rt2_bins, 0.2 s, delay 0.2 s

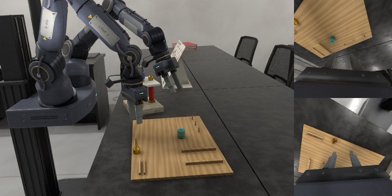R 402 -340 124, 0 1 -100, -50 87 0, 42. L 561 -201 186, 36 -24 -90, 56 83 0, 46. Base. Camera 472 -1220 483, -3 95 -31, 100 1 -6

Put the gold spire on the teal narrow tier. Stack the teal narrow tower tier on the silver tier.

0 128 120 123 128 128 134 157 131 109 99 128 128 123 149 128 128 128
